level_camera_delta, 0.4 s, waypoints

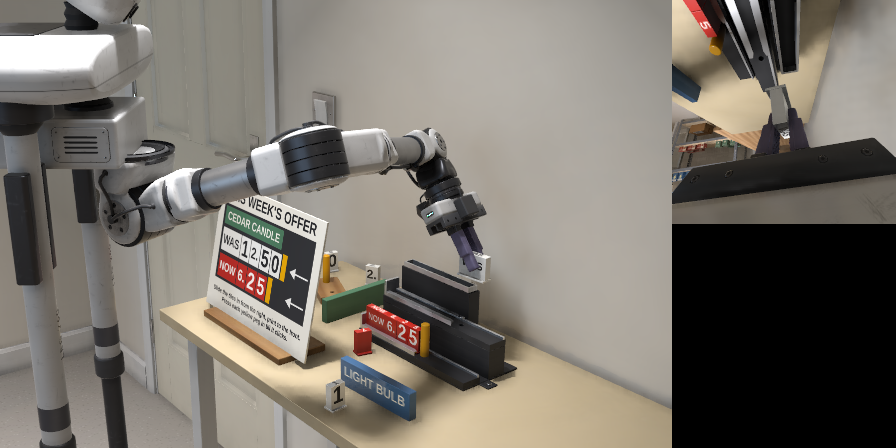R 246 566 1519, 39 81 -43, 74 0 67, 13. Base. Camera 753, 0 31 95, 100 0 0

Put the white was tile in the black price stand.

R507558453499510500487 B500500500
